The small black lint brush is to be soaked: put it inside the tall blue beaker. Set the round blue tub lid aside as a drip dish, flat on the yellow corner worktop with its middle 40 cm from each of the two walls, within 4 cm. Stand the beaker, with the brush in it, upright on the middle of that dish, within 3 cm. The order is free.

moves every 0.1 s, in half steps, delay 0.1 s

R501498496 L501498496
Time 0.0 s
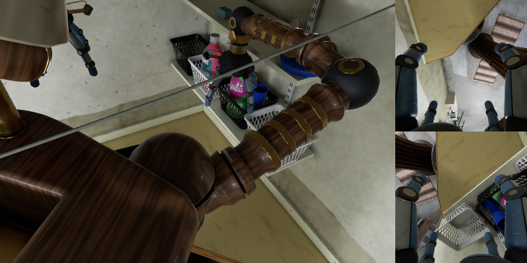C544 R535658468500600502585500552196t500390679i609500679m500609679r391500679e580582371 L399611438500600500593500462195t500610679i610500679m500390679r390500679e302578430

Lt500502499i502500499m500498499r498500499
Lt500510494i510500495m500490495r490500495
Lt500519488i520500489m500480489r480500489
Lt500522483i524500485m500476485r476500485
Lt500517487i519500487m500481487r481500487
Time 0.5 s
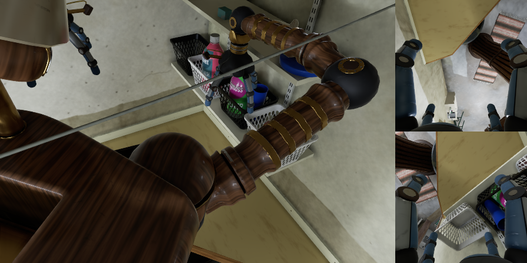C544 R535658468500600502585500552196t500390679i609500679m500609679r391500679e580582371 L399611438501600500593500462195t500624670i623500672m500377672r377500672e302578430

Lt500510491
Lt500503497
hold
L501500496
R494508491503502502500t500506500i494500500m500494500r506500500 L507510498501502498500
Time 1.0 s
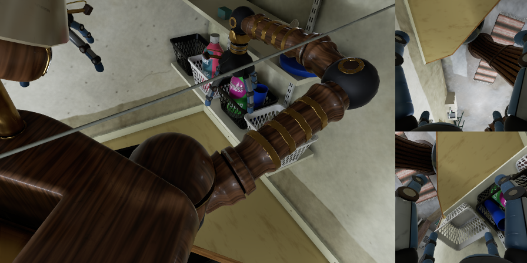C544 R535658468500600502585500552196t500390679i609500679m500609679r391500679e580582371 L399611438501600500593500462195t500637659i637500662m500363662r363500662e302578430

R487522485505506506500t500512500i489500500m500489500r511500500 L516524499501504496500
R475542473509510512500t500511500i489500500m500489500r511500500 L527538501502506494500
R465560463513514515500t500508500i489500500m500489500r511500500 L538552503502506491500
R457574457515516519500t500505500i489500500m500489500r511500500 L545562504500508490500
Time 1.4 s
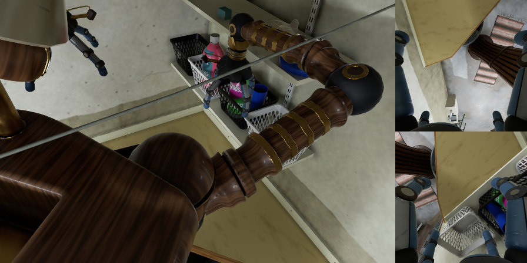C544 R530665464494600507588502547176t500402679i598500679m500598679r402500679e585588365 L403618439504600501591497459195t500637659i637500662m500363662r363500662e303584435

R455580453516518522500t500505500i489500500m500489500r511500500 L543564503502510491500
R455584453516520525500t500506500i489500500m500489500r511500500 L544562506503510490500
R455584453518522526500t500507500i489500500m500489500r511500500 L544560506503508487500
R457586454518522526500t500508500i489500500m500489500r511500500 L546558505503510487500
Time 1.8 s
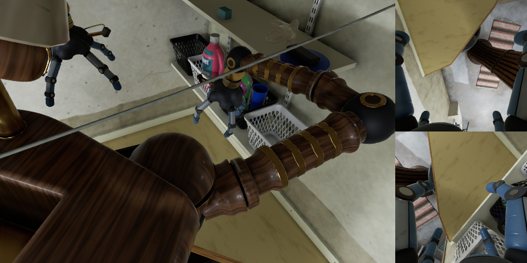C544 R520684456480596521593512534155t500410679i584500679m500584679r416500679e593601354 L413632441511599501588490453195t500637659i637500662m500363662r363500662e306595442

R458584456515522527500t500508500i489500500m500489500r511500500 L548558506504510485500
R462584458512522527500t500509500i489500500m500489500r511500500 L551556509504510485500
R465584461511522528500t500509500i489500500m500489500r511500500 L551552509504512485500
R468582463510524530500t500509500i488500500m500488500r512500500 L556548510505512484500
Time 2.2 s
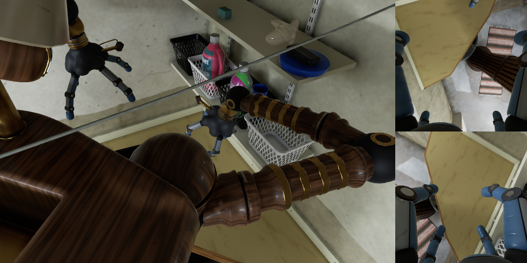C544 R510702448467588535594528520130t500421679i570500679m500570679r430500679e599621342 L425645443521598501582483446195t500637659i637500662m500363662r363500662e311607448

R471582465508524529500t500509500i488500500m500488500r512500500 L560544510506512482500
R471582468505524526500t500510500i495500500m500495500r505500500 L563538510507514480500
R472580471502524527500t500512500i495500500m500495500r505500500 L566530513507514478500
R472580474498526526500t500512500 L569518515507514478500
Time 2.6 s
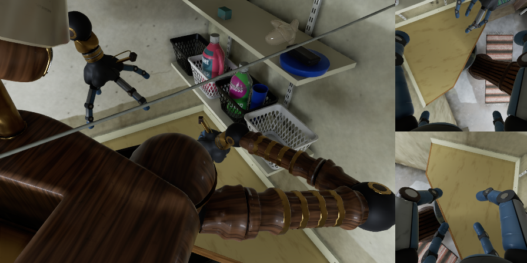C544 R505718442458579545589545506109t500431679i559500679m500559679r441500679e599642331 L437654446532595501575476438195t500637659i637500662m500363662r363500662e315616451

R471582475492526524500t500506498i487500497m500487497r513500497 L571506516508516476500
R464582478487524520500t500502500i499500500m500499500r501500500 L579490515511516473500
R457580480481524515500t500501500i502500500m500502500r498500500 L585474517513516470500
R449576481477524510500 L586460515514516468500
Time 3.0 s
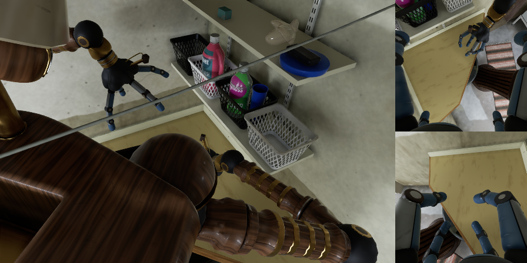C544 R496739437453573549577561484092t500442679i553500678m500553678r447500678e589672319 L457655450550586502559467426195t500637659i637500662m500363662r363500662e325628457

R442570481475522503500 L586448513514514468500
R445552483478516499500t500501500 L587444508514512468500
R458534488485510496500 L588446504514510468500
R476518492491506498500 L591464499515508467500
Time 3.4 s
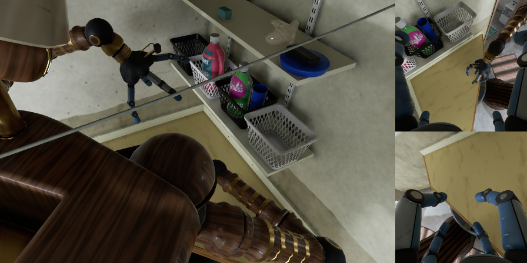C544 R485753434457579543571559463094t500443679i556500679m500557679r444500679e580687323 L477644453568573503543464417195t500637659i637500662m500363662r363500662e335633461

L596488493515506467500
L599498485513502467500
L603498478505500466500
L601490474497496465500
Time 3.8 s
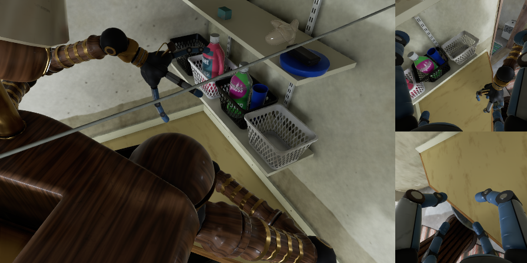C544 R483754433458581542571558460094t500443679i557500679m500557679r444500679e580688324 L500641451583555506531463412195t500637659i637500662m500363662r363500662e349644463

L598482474492492464500
L595472474490488467500e591586489
L592464475487484470500
L591454476487478477500
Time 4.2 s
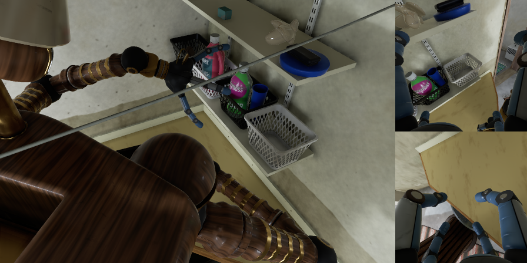C544 R483754433458581542571558460094t500443679i557500679m500557679r444500679e580688324 L520637447593536507526452416195t500637659i637500662m500363662r363500662e364657462

L587442478485474486500
L581432479486470495500
L575424481488468503500
L572420482487466510500
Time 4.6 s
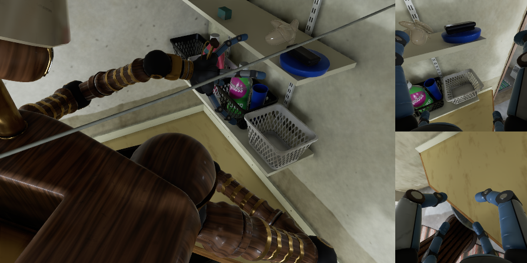C544 R484754433458581542571558460094t500443679i557500679m500557679r444500679e580688324 L542623442593530523537439430195t500637659i637500662m500363662r363500662e399653461

L569416482487468513500
L566412480489470514500
L564410478488470516500
L563414480488472516500
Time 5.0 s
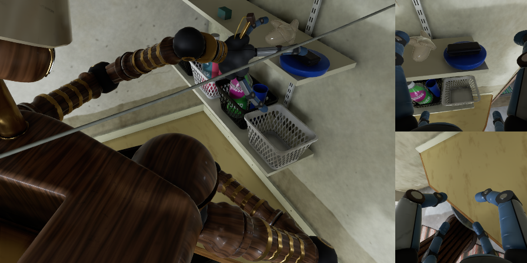C544 R484754433458581542571558460094t500443679i557500679m500557679r444500679e580688324 L558606439582543539558438447195t500637659i637500662m500363662r363500662e428627454

L560418480489474514500
L546432482490480510500
L530450487492486507500
L511470496498492503500
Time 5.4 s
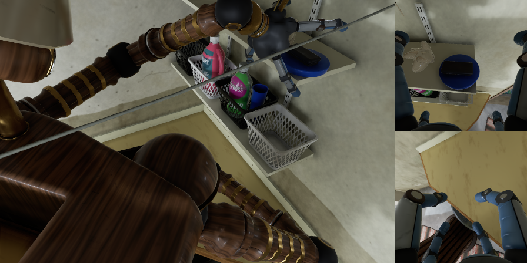C544 R484754433458581542571558460094t500443679i557500679m500557679r444500679e579688324 L571591435569555547572441463195t500637659i637500662m500363662r363500662e445608441

L498486499500496500500
hold
hold
hold
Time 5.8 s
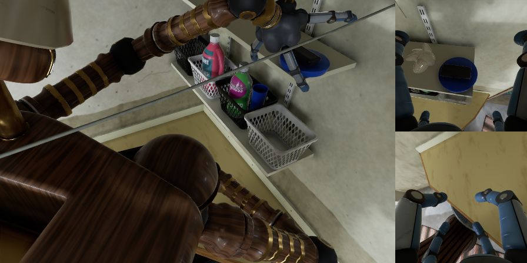C544 R483754433458581542571558460094t500443679i557500679m500557679r444500679e579688325 L572589435567556548573442465195t500637659i637500662m500363662r363500662e446606440

hold
hold
R496498495 L496496492
L493496492
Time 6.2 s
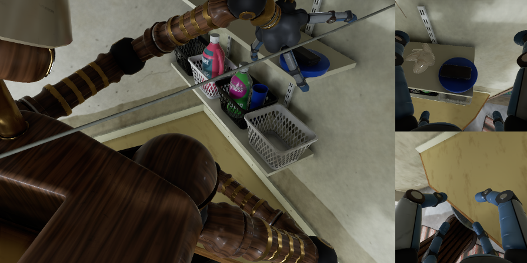C544 R484754433458581542571558460094t500443679i557500679m500557679r444500679e579688324 L572589435567556548573442465195t500637659i637500662m500363662r363500662e447606440

R495498496
hold
hold
L498498499
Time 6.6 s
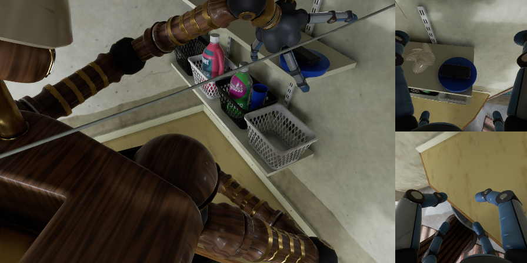C544 R483754433458581542571558460094t500443679i557500679m500557679r444500679e579688324 L572589435567556548573441465195t500637659i637500662m500363662r363500662e447606440

L508502509
L523504523
L539510538
L550512546t500496503i497500502m500503502r503500502e522506481
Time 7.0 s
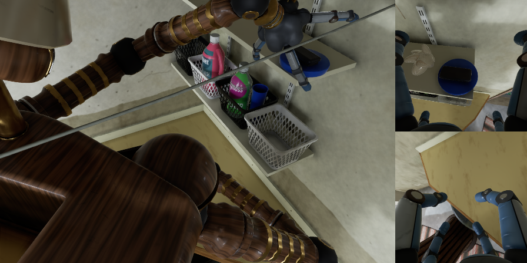C544 R483754432458581542571558460094t500443679i557500679m500557679r444500679e580688324 L575589438567556548573442465195t500637659i637500662m500363662r363500662e448606439

L549512545t500497501e523504480
L541510539t500496502i493500504m500507504r507500504e519500482
L530506530t500501499i500500499m500500499r500500499e518502483
L521502521t500499501i497500502m500503502r503500502
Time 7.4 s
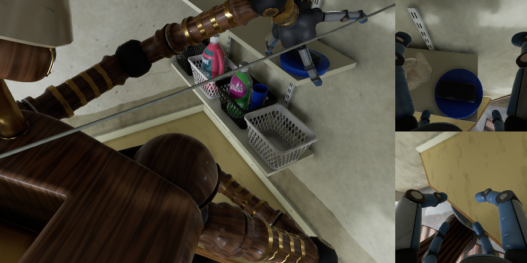C544 R484754433458581542571558460094t500443679i557500679m500557679r444500679e579688324 L587593448567557548574442466195t500633661i634500664m500366664r366500664e452606435

L519502517t500501500i501500499m500499499r499500499
L519504517i498500501m500502501r502500501
L519504515t500498501i494500503m500506503r506500503
L517504511t500499501i501500499m499499499r499500499
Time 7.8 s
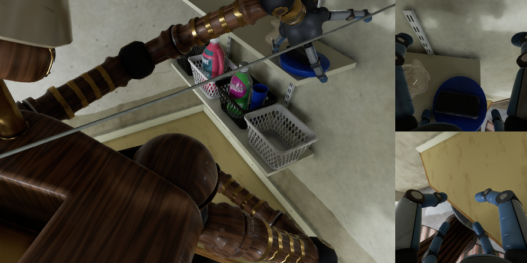C544 R483754432458581542571558460094t500443679i557500679m500557679r444500679e579688324 L593594453567556548574442465195t500634661i632500665m501367664r368500665e455605431

L510504507t500499501
Lm498496498
Lm498497498
Lt500498502i497500502m498502501r503500502
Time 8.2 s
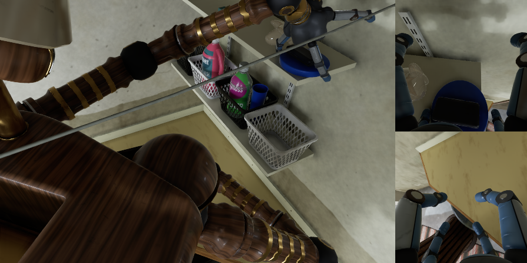C544 R484754432458581542571558460094t500443679i557500679m500557679r444500679e579688324 L596594454566557549574443465195t500633662i632500664m502368665r368500664e457604429

Lt500493507i491500506m498509506r509500506
L496502499t500489509i488500508m499512508r512500508
Lt500489509i493500505m499512508r507500505
Lt500491506i494500504m499506504r505500504
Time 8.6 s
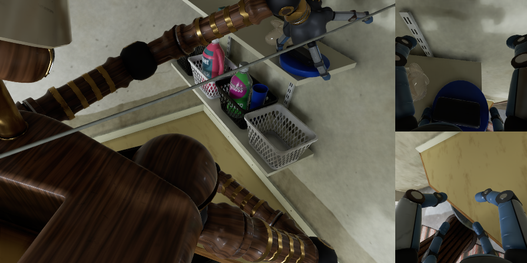C544 R483754433458581542571558460094t500443679i557500679m500557679r444500679e579688324 L595594455566556549574443465195t500624670i623500671m501376670r377500671e457604429

Lt500498501i495500503m498505503r505500503
R497498498 Lt500498501m498500500r505500503
Lt500501499i497500501m498504502r505500502
Lt500498500i494500502m498508503r508500503
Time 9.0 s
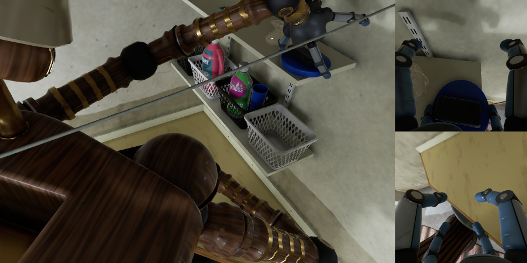C544 R484754433458581542571558460094t500443679i557500679m500557679r444500679e579688324 L596595455567556549574442465195t500619673i618500674m502379672r380500673e457604429

L494498498
Lt500497501i495500502m498508504r507499503
hold
Lt500501501i504500499m497501501r499497500
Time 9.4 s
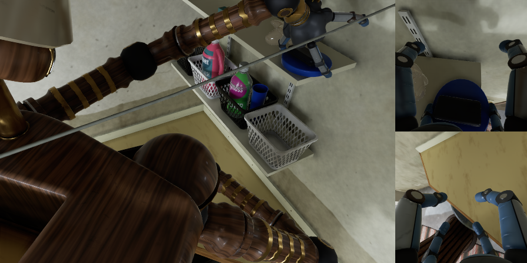C544 R484754433458581542571558460094t500443679i557500679m500557679r444500679e579688324 L596595455567556549573442465195t500616674i612500676m503382674r384503674e456605430

Lm496500501r499496500
Lt500500501i496500503m496498499r498497499
Lt500495503i498500502m497499499
Lt500495503i498500502
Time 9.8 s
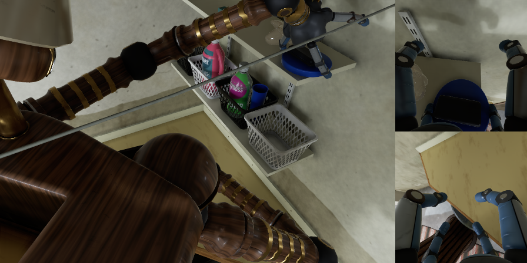C544 R483754433458581542571558460094t500443679i557500679m500557679r444500679e579688324 L596594454567556549573442465195t500616675i613500677m502381674r380501673e456605430

Li497500502
Lt500498502m498498500r501499501
Lt500498501m498498499
hold
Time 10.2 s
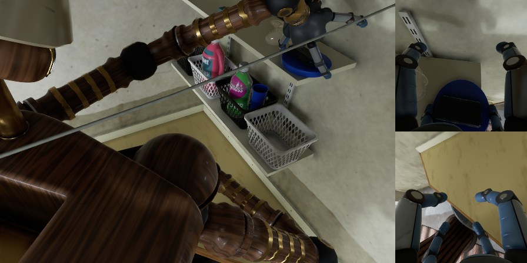C544 R483754433458581542571558460094t500443679i557500679m500557679r444500679e579688324 L596594454567556549573442465195t500611679i609500679m502381673r379501673e456605430

Lt500498500r501499500
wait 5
Lt500502499i496500501m498502501r505500502
Lt500499500i491500503m498506503r509500504
Lt500499500
Lm498506503r507499503
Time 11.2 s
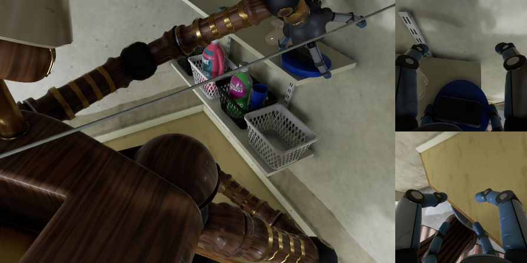C544 R483754433458581542571558460094t500443679i557500679m500557679r444500679e579688324 L596595455567556549574442465195t500610678i606500680m502381673r381501673e456605430

hold
hold
Lm497505502
hold
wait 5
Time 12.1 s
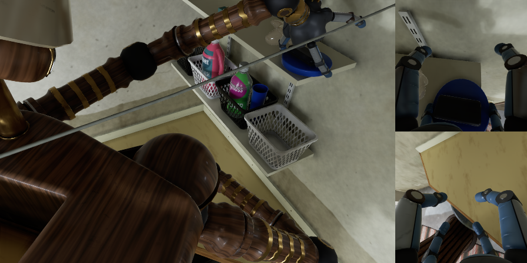C544 R483754433458581542571558460094t500443679i557500679m500557679r444500679e579688324 L596595455567556548573442465195t500609678i601500682m503382674r383503674e456605430

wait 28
L493496500
hold
hold
L492498497
hold
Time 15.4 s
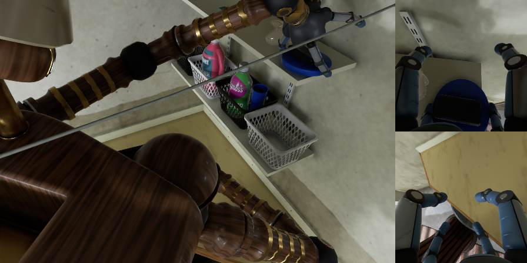C544 R483754433458581542571558460094t500443679i557500679m500557679r444500679e579688324 L595595455568556548573441465195t500609678i601500682m503382674r383503674e456605430

hold
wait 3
L495494496
L494492498
L492490497
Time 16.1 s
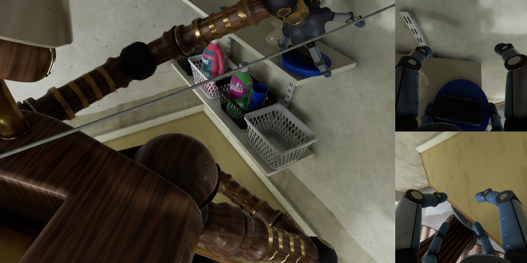C544 R483754433458581542571558460094t500443679i557500679m500557679r444500679e579688324 L595594455568556548573441465195t500609678i601500682m503382674r383503674e456605430

L491486496
L487480490
L483476489
L483476489
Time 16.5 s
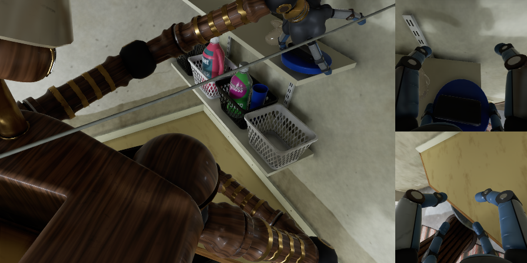C544 R484754433458581542571558460094t500443679i557500679m500557679r444500679e579688324 L594591454568556548573441465195t500609678i601500682m503382674r383503674e455603430

L484480491
L488488493
hold
hold
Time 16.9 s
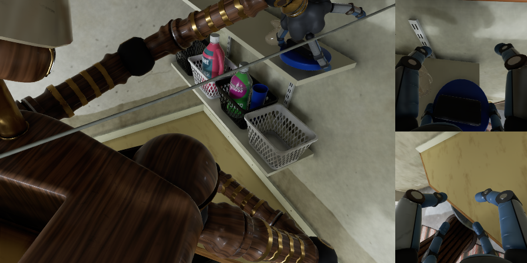C544 R483754433458581542571558460094t500443679i557500679m500557679r444500679e579688324 L592588453568556548573441465195t500609678i601500682m503382674r383503674e455602431

hold
L495498496
hold
hold
hold
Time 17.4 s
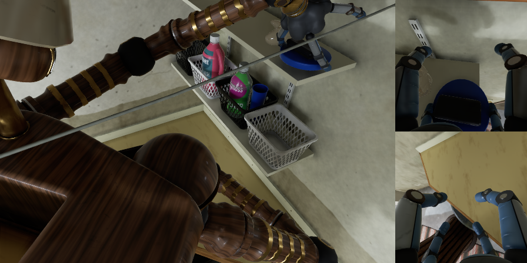C544 R483754433458581542571558460094t500443679i557500679m500557679r444500679e579688324 L592588453568556548573441465195t500609678i601500682m503382674r383503674e455602431

hold
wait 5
L486496489
L473496482
L464496475
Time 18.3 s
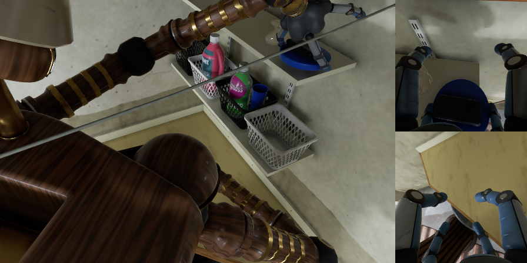C544 R484754433458581542571558460094t500443679i557500679m500557679r444500679e579688324 L591588452568556549573441465195t500609678i601500682m503382674r383503674e453602432

L453496469e487512517
L442496461e485516519
L435496453
L430496449
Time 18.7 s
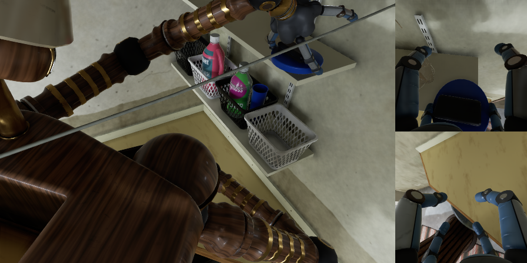C544 R483754433458581542571558460094t500443679i557500679m500557679r444500679e579688324 L580588444568555549573441465195t500609678i601500682m503382674r383503674e448606438

L424494447499502502500
L420490447498506503500
L418494455498510503500
L418524485499510502500e455538539
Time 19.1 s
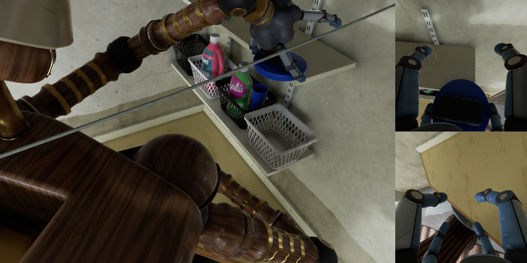C544 R484754433458581542571558460094t500443679i557500679m500557679r444500679e580688324 L564587433570555546571441463195t500609678i601500682m503382674r383503674e440608445

L421556515499508502500e441564548
L429576537498506503500e434578547
Re502496504 L436580544498504503500e434578540
L443584545499504502500e432578533
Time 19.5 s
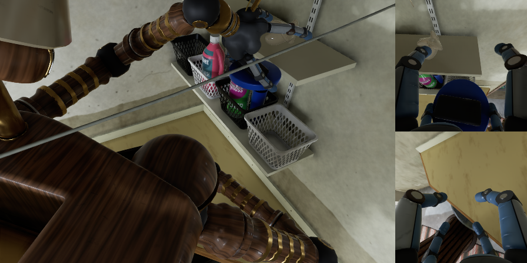C544 R483754433458581542571558460094t500443679i557500679m500557679r444500679e579688324 L550597436572555542569441459195t500609678i601500682m503382674r383503674e430619453

R498498496 L449584544e431578528
L450582545500502503500e430576522
L452582546
L452582549
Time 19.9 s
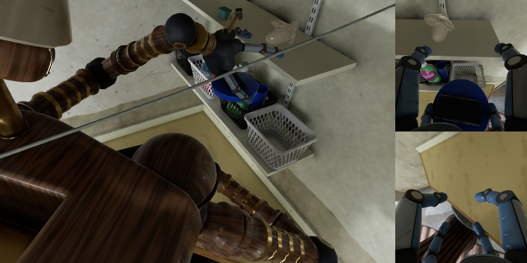C544 R484754433458581542571558460094t500443679i557500679m500557679r444500679e580688324 L538618448573555541569442457195t500609678i601500682m503382674r383503674e410640461

L453582552
L454584553
L457584553
L459582554e434576487
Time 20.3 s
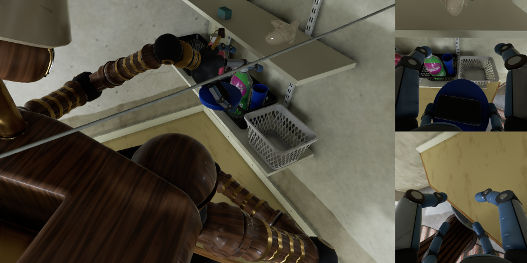C544 R483754433458581542571558460094t500443679i557500679m500557679r444500679e580688324 L529638461572556541569442457195t500609678i601500682m503382674r383503674e393656461

L460582552
L460582552
L460582552
L459582554
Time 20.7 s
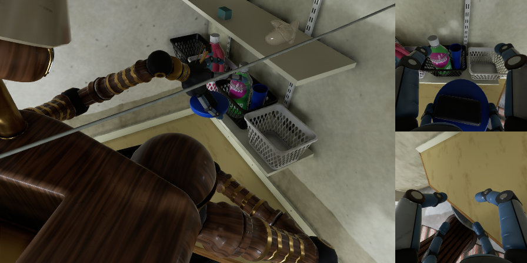C544 R484754433458581542571558460094t500443679i557500679m500557679r444500679e580688323 L521657473572556541569442457195t500609678i601500682m503382674r383503674e379671457

L460582555
L460582555498498499500
L462584557
L462582557500498500500
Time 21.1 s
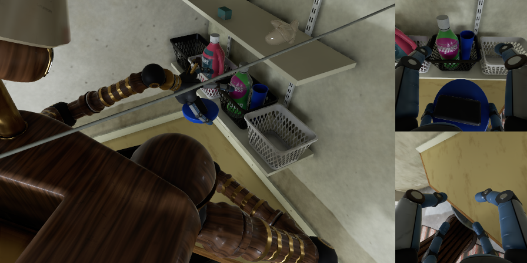C544 R483754433458581542571558460094t500443679i557500679m500557679r444500679e580688324 L513676486572556541569441458195t500609678i601500682m503382674r383503674e367683450

L465582556
L465582556499496502500
L464580558
L466582557500498500500
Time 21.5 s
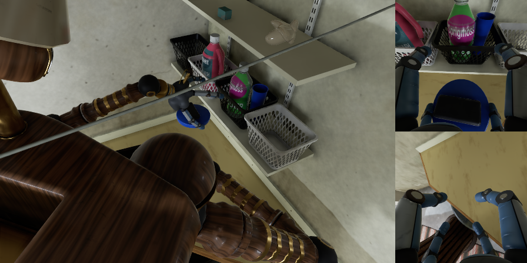C544 R483754433458581542571558460094t500443679i557500679m500557679r444500679e580688324 L505694500571556542570441459195t500609678i601500682m503382674r383503674e359691444

L466580557500496500500
L466582557500496500500
L467580560500496500500
L467580560500496500500
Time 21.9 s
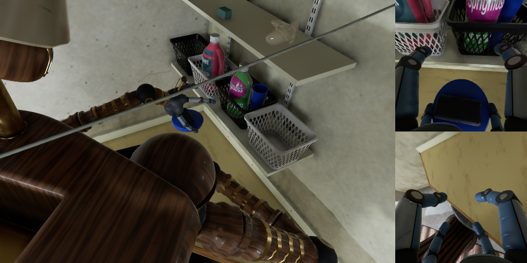C544 R483754433458581542571558460094t500443679i557500679m500557679r444500679e580688324 L499711512571556543571441460195t500609678i601500682m503382674r383503674e356695440

L468580559502496501500
L470580560500494500500
L470578560500494500500
L472574559500494500500
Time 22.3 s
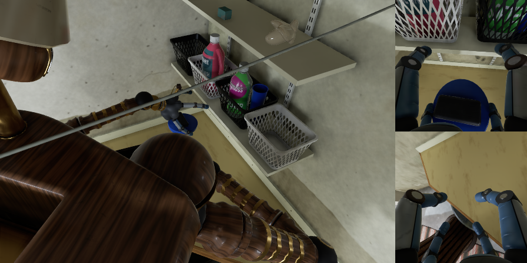C544 R483754433458581542571558460094t500443679i557500679m500557679r444500679e580688324 L493730526569556545572441463195t500609678i601500682m503382674r383503674e355697438

L474570558500494500500
L476562552502494501500
L479552547502492501500
L485542536
